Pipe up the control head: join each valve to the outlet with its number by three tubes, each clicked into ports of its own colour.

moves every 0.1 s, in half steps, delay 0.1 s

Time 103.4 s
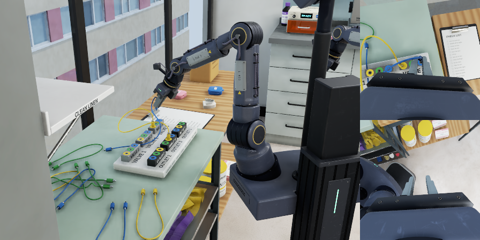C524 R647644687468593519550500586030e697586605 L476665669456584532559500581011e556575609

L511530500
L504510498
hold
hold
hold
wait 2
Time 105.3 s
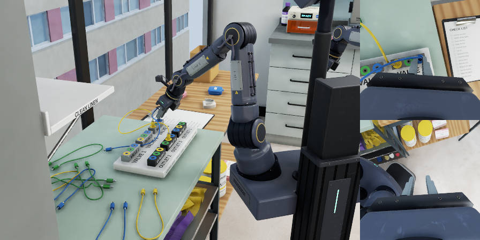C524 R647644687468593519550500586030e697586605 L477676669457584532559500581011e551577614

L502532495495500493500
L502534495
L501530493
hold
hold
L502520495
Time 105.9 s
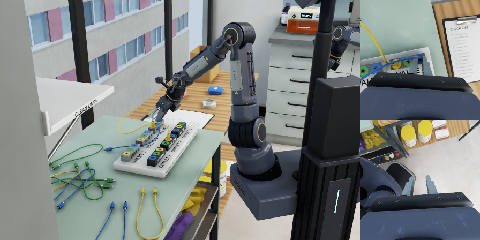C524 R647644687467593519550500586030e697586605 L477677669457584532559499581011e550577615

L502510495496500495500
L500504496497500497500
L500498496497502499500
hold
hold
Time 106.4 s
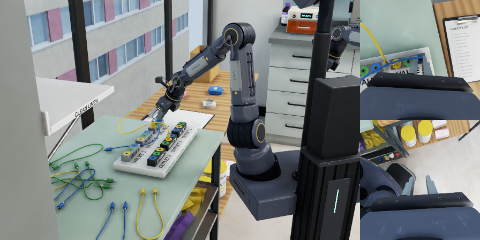C524 R647644688468593519550500586030e697586605 L477677669457585531559500581011e551577615

hold
L500498496500500500510
hold
hold
hold
hold
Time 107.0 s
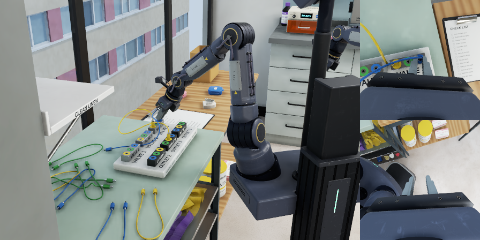C524 R647644688468593519550500586030e697586605 L477677669457585532559500581018e550577614

hold
L500498500
Le492498492
Le482498482
Le477498477
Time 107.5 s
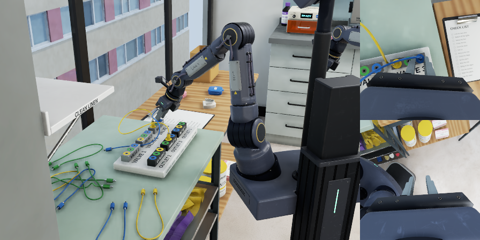C524 R647644688468593519550500586030e697586605 L477677669457585531559500581021e550577614

Le477498477
Le477498477
Le475500476
Le475502476
Le475502476
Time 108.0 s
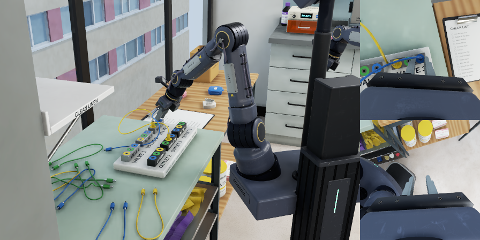C524 R647644687468593519550500586030e697586605 L477677669457585531559500581021e543576607

Le475502476
Le473504477
Le474504478
Le474504480
L507490495e477504466
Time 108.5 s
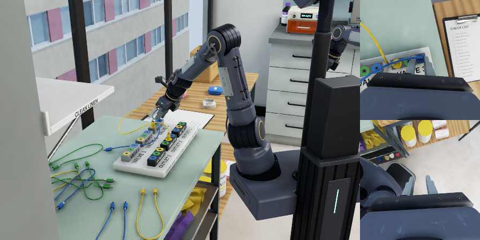C524 R647644687468593519550500586030e697586605 L477677669457585531559500581021e536577601

L516470487e477506436
L533450475
L555436460
L571434447499500498500
L582446437
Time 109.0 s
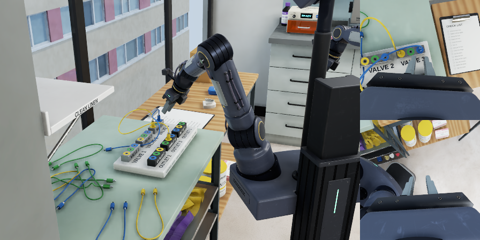C524 R647644687468593519550500586030e697586605 L486665662458585532559499581021e527581578

L590460434
L593472433
L584484437498500501507
L564492451
L543496469
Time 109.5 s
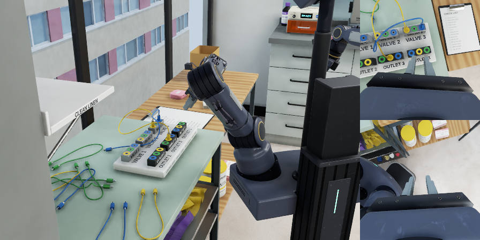C524 R647644687468593519550500586030e697586605 L508656645457584532559500581023e519596552

L521500487
L507502497
L502502499499500498500
hold
hold
hold
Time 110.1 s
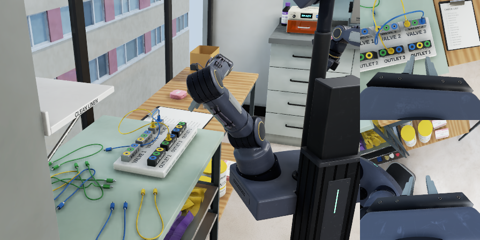C524 R647644687468593519550500586030e697586605 L512656643457585531559500581028e518599549

hold
hold
L503500501
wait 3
B497502500
B488509500
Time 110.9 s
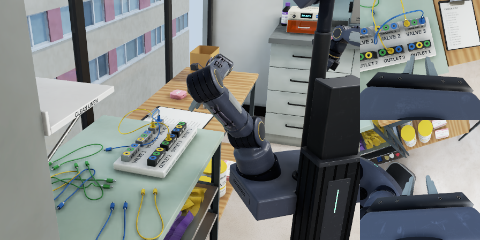C524 R647644687468593519550500586030e697586605 L513656643457585531559500581028e518598549

L498500496 B476518501
B465525501
B460529501
B461529500
B468524500
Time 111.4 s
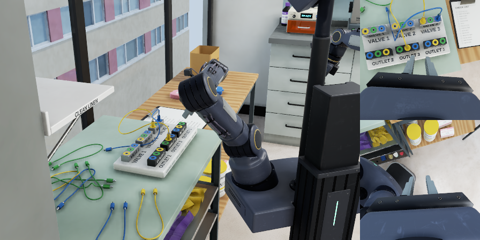C524 R639644668468593519550500586030e691586589 L505656624457585531559500581028e512599533

L502500504 B480515500
hold
hold
hold
hold
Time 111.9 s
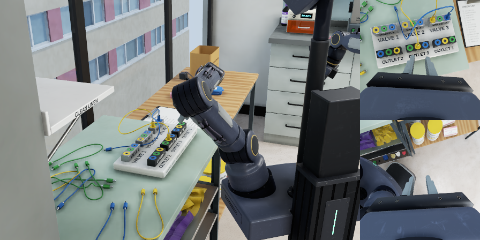C524 R636644661468593519550500586030e687586578 L502656616457585531559500581028e508598522

hold
hold
hold
L486496504506490498500
L468494507512480493500
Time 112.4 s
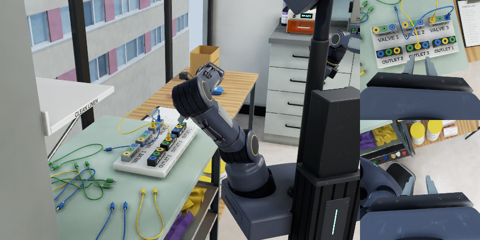C524 R636644661468593519550500586030e687586578 L502656616457585531558499581028e508598522

L448492506520468490500
L437490505526460485500
L432490504531454481500
L434492504533450480500e511500491
L437494505533448480500e509496496
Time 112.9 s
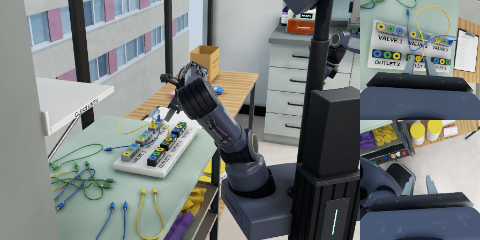C524 R636644661468593519550500586030e687586578 L486654618457584535524474593028e511598520

L441496505533450480500e512494502
L443496504533450480500e512490504
L447496503532450478500e511490506
L450496504532452478500e510488509
L450498504534452477500
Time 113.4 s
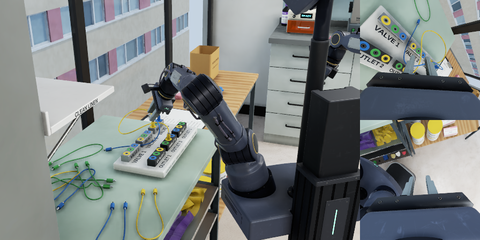C524 R636644661468593519550500586030e687586578 L470653619457581539473447580028e514596520

L450498504533452475500
L450500504533452475500
L451502503531454476500
L451506503533454475500e498488522
L451510503532454474500e495488524
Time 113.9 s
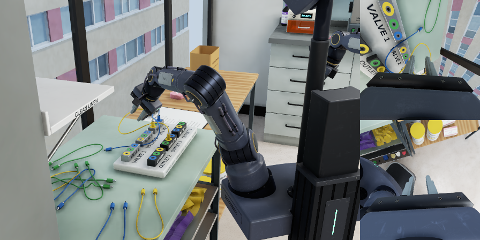C524 R636644661468593519550500586030e687586578 L456653620456578544431439539028e517591525

L451514503532454474500e495484530
L453520502532454474500e495484535
L456526503532456472500e492486538
L458534502532456472500e486490540
L460542504532456472500e479494539
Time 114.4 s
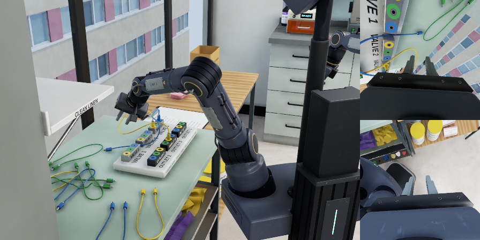C524 R636644661468593519550500586030e687586578 L443659621457576549410457487028e515588534

L462550503533454471500e474496541
L466554501532456472500e470502536
L469560498528460473500e462512529
L473562498525466477500e458520520
L480554498517478484500e462520514
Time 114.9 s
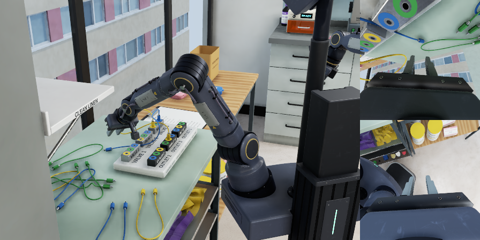C524 R636644661468593519550500586030e687586578 L433674622456572553418492444028e507588544

L486540497507488491500
L493522499
L499508498500498500500
L501500497
hold
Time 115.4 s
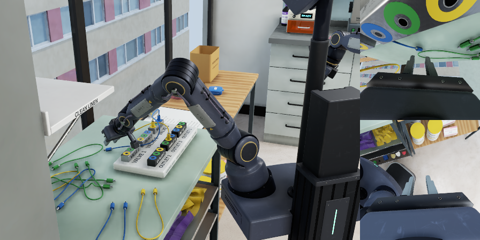C524 R636644661468593519550500586030e687586578 L431682622456572554423500436028e500592546

hold
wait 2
Le502498504
Le502494510
Le504492514
Le506492515
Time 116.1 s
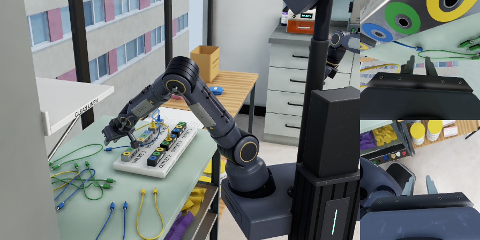C524 R636644661468593519550500586030e687586578 L431682622456572553423500436028e500591547

Le506494515
Le506494515
Le505492517
Le505492517
L500498500500498500504
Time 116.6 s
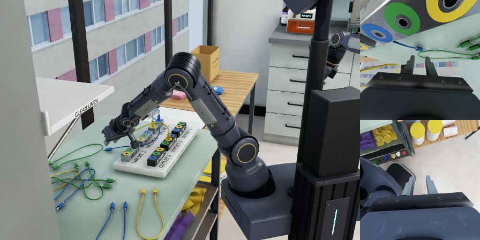C524 R636644661468593519550500586030e687586578 L431682622456572553423500436028e502589551

L499500503502486504500
L497496508504476505500
L498494510505480507500
L498496505502486506500
L501502497501488502500
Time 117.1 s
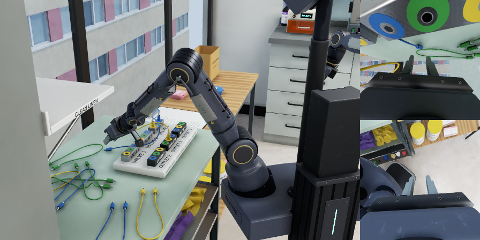C524 R636644661468593519550500586030e687586578 L430681623446569549432499427032e503587556

L502500499500488500500e495504493
L500500500501488502500
L501502502501486502500
L500500500501486502500
L499498507504478505500
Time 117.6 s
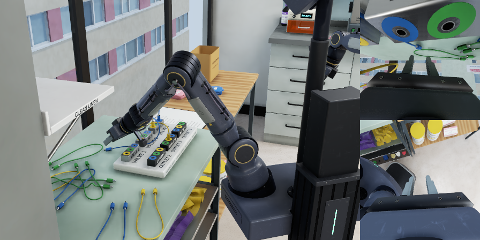C524 R636644661468593519550500586030e687586578 L430682624440567543441499419032e501589555

L497498508506466510500e463532483
L495496509507464512500e450544480
L496496506509470511500
L498496505506482508500
L499498503502492504500
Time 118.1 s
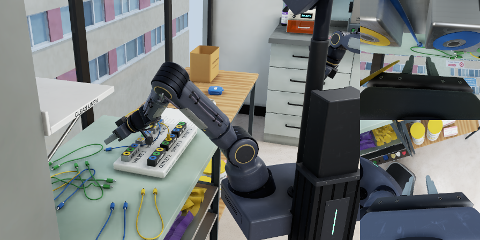C524 R636644661468593519550500586030e687586578 L429682626425560529464500407032e493596552

L500498500
hold
hold
hold
L499512498497500488500
L499526498493500477500
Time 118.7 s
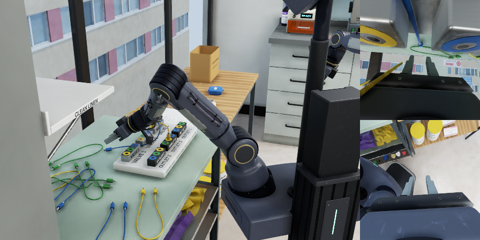C524 R636644661468593519550500586030e687586578 L428682626425560527466500406032e491597552

L500530500490500470500e489510505
L503532501490500470500e480520498
L502532499493500479500
L502530499496502491500
L502518499498500496500
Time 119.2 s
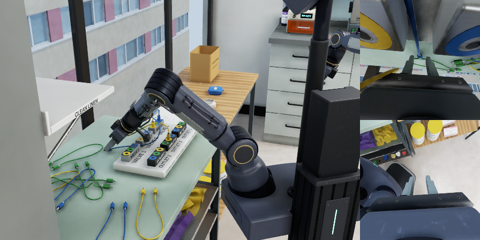C524 R636644661468593519550500586030e687586578 L428691626440577522466500406032e487601553

L502504499
L502498499500500500500
L502498499
L502498499500500500468
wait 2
L499498498
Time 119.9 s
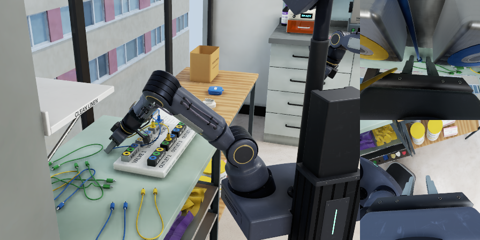C524 R636644661468593519550500586030e687586578 L428692626441578521466500406032e486603553

hold
hold
L502498499
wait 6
L504476498498502501500
L504452498496506502500
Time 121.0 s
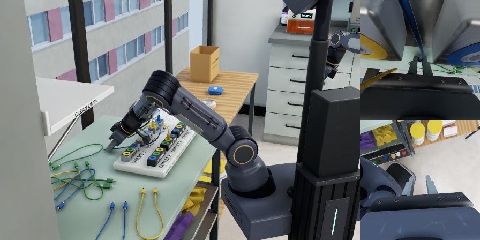C524 R636644661468593519550500586030e687586578 L428692626441578521466500406012e486603553

L502436499489516505500
L502428499482528508500
L506426498473538509500
L510422498468546511500e550460496
L517426499466550512500
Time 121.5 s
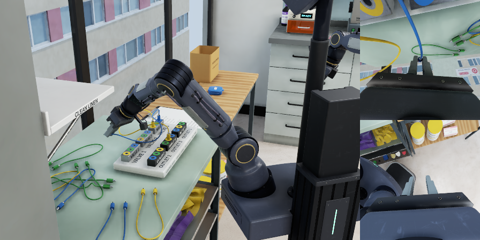C524 R636644661468593519550500586030e687586578 L429674626442578523445483418012e495594551

L526432500466552512500
L533438497465552515500
L535448496467550514500e574456517
L534464499472542512500e560468514
L530480500479532507500e518494486
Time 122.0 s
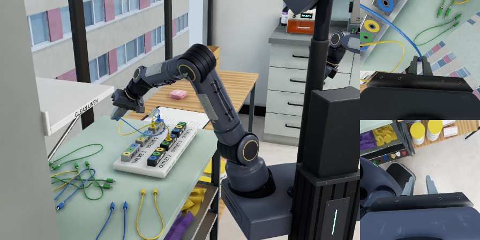C524 R636644661468593519550500586030e687586578 L437657626443578525420455461012e512583552

L526486496483526505500
L526482496483526507500
L535480496477536512500
L547478498471546514500
L553480497468552516500
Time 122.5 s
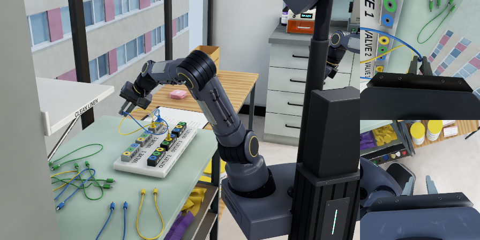C524 R636644661468593519550500586030e687586578 L445653625444579527418443496012e512585543

L555484497468552516500
L555488497469550515500
L555490497468550516500
L555492497468552516500
L558494498468552516500
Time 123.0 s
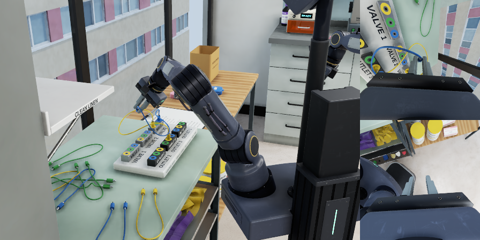C524 R636644661468593519550500586030e687586578 L460649625446579529439439551012e507592532

L557496496469550515500e484522483
L557500496470550517500e483522485
L559504495468552518500e485518489
L559506497468552518500
L559512497470550517500
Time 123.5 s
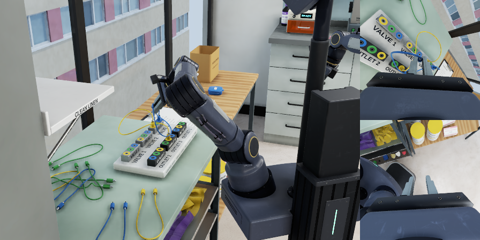C524 R636644661468593519550500586030e687586578 L476649624448579532483454587012e503598527

L561518496470552517500
L561524496471550519500
L562530498471550519500
L556544505473550518500e490494522
L545554514475548517500
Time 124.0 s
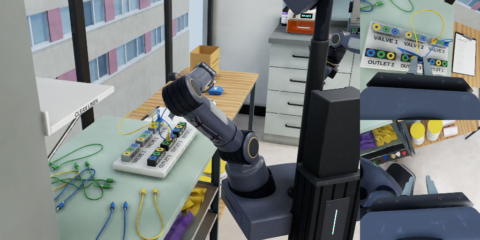C524 R636644661468593519550500586030e687586578 L493656623450580534534482592012e501599528

L514554522478540514500
L490550528483532511500
L477542529490518506500
L474530526496506502500
L483516516
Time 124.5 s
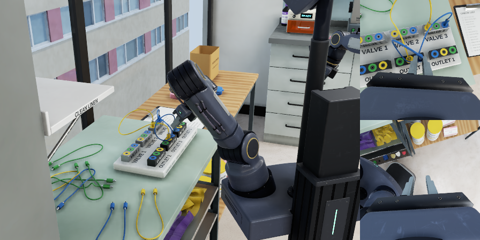C524 R636644661468593519550500586030e687586578 L493669630452580535560501580012e504591539

L491506504
L497500499
hold
hold
L496506500
L494514500
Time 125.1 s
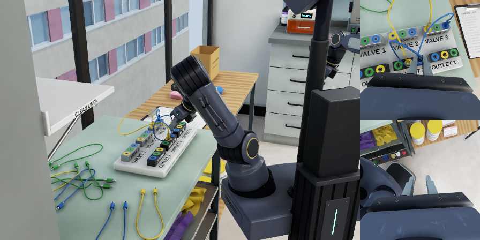C524 R636644661468593519550500586030e687586578 L491671631452580536560500580012e507589542

L496514500
L499512498
L499510498
L499510498
L502514499499500498500
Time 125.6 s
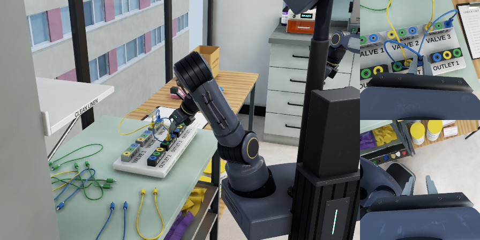C524 R636644661468593519550500586030e687586578 L490674631452580536560500580012e509586545

L501520497
L501522497498498496500
L502526495495498493500
L502528495495500493500
L502530495
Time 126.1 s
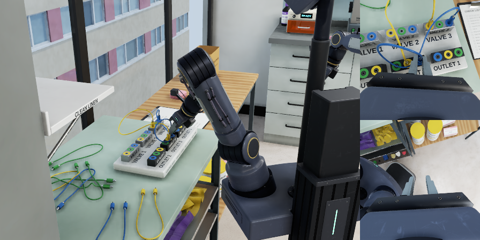C524 R636644660468593519550500586030e687586578 L490676632452580535559500581011e511584547

L502526495495500493500
hold
hold
L500516496498500494500e499502503
L500508496
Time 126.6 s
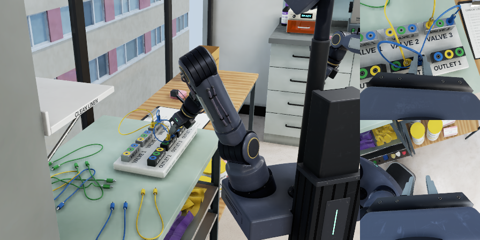C524 R636644660468593519550500586030e687586578 L490677632452580535559500580011e512584548

L498502496498500496500
L499498498499500498500
hold
hold
L501498497500500500510
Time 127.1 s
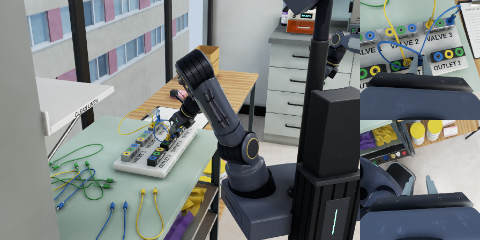C524 R636644661468593519550500586030e687586578 L490677631453581535560500580011e510586546

hold
hold
hold
hold
L500498500
L504496498
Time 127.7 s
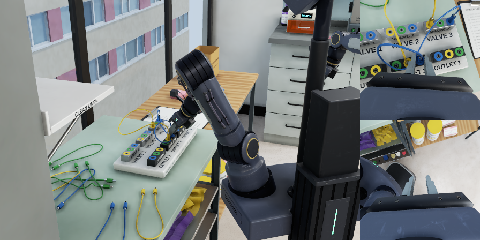C524 R636644661468593519550500586030e687586578 L490677631453581535560500580021e510586546

L518486486498498501500
L536470472
L555452460500500500500
L566442451
L555448460
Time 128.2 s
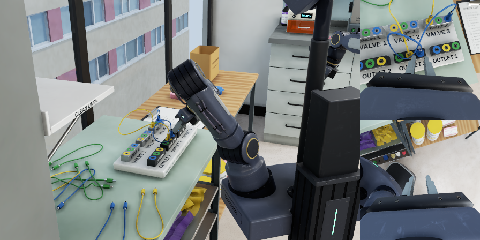C524 R636644661468593519550500586030e687586578 L498670626452581535559500581021e503593537

L539460473
L521476487
L508490494500500500507
hold
hold
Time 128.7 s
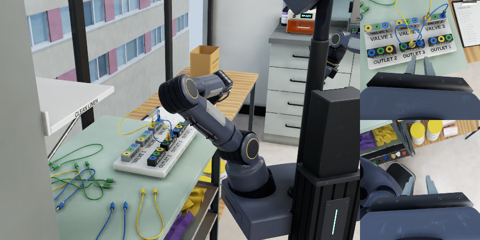C524 R636644661468593519550500586030e687586578 L507661620452581535559500581021e498599531

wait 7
L500500500
hold
hold
hold
L499498503502500499500
L498492512506502500500
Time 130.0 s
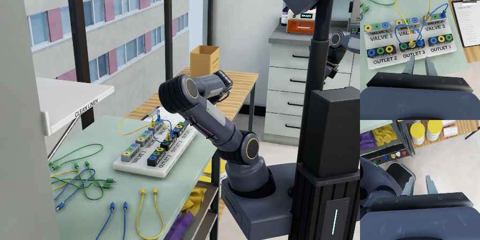C524 R636644661468593519550500586030e687586578 L507661620452581535559500581028e499599532

L497484523513502501500
L496474536521502504500
L496466547526504506500e512492497
L497456555531508507500e517488495
L498444564537510506500e518490492
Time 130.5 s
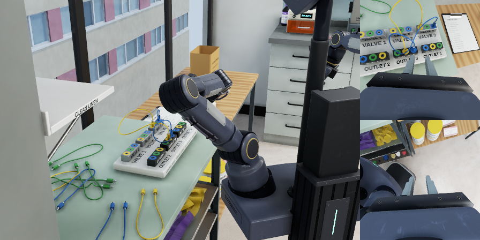C524 R636644661468593519550500586030e687586578 L506656628451574547561490578028e500599531

L501432571540514507500e518490492
L509426572541520509500e521488493
L517418573542524508500e523486493
L527410571541530511500e526486494
L536406565538534514500e527488493
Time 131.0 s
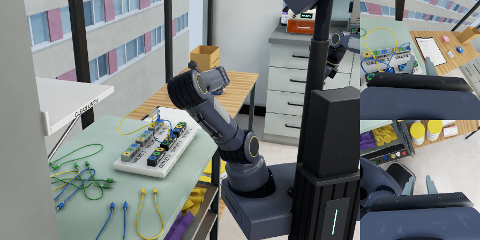C524 R636644661468593519550500586030e687586578 L507638647457547577573468560028e505595530

L545408557535540516500e527488493
L554416547529544518500e528486495
L561426537522546521500e529486497
L565446525513548525500e530486498
L567464515505550528500e530486500
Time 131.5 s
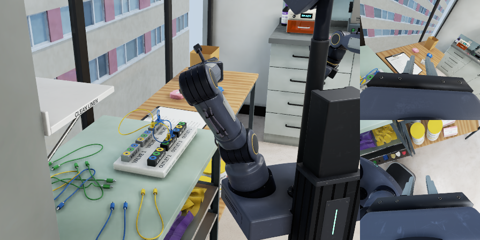C524 R636644661468593519550500586030e687586578 L520615662486518597593470519028e513591529

L564486503496548528500e527486502
L558508493487546527500e524488505
L548528484479544528500e525488507
L533548475471538529500e524488510
L518560466465532530500
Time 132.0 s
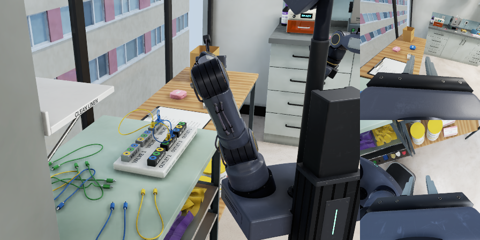C524 R636644661468593519550500586030e687586578 L536614662524526594597494477028e521587530

L504566457460528528500
L490568450458524524500
L478564446457518522500
L470560443457512522500
L465552441459508521500e516490513
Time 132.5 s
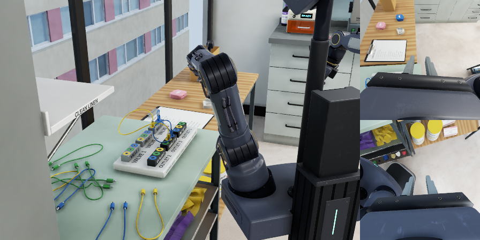C524 R636644661468593519550500586030e687586578 L535631650533564569589504454028e526584533

L463544442460504519500e516490513
L462534446465502515500e511492511
L467526451470500512500e508494510
L470518460474500511500
L479512470480500508500
